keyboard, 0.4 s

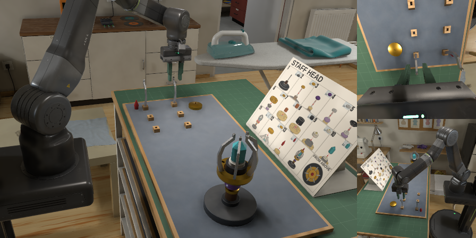R 9 538 1262, 0 100 -1, -95 0 -31, 30. Base. Camera 1539, 2 50 87, 100 -4 0

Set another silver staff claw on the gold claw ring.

> d1 s2
